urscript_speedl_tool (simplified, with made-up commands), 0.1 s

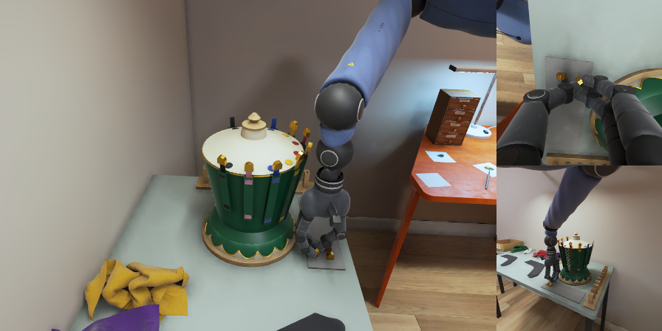R 185 585 590, 0 100 -1, -100 0 -1, 0, tips 0 -7 174, 15 12 178, -15 1 174. Base. Camera 619, 1 52 85, 100 -3 0

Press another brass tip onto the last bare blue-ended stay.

speedl(in_tool([0.010, -0.021, -0.088, 0.00, 0.00, 0.00]), a=5)
rq_move(254)
set_thumb([0.000, 0.000, 0.000])
set_index([0.000, 0.000, 0.000])
set_middle([0.000, 0.000, 0.000])
set_base([0.000, 0.000, 0.00])
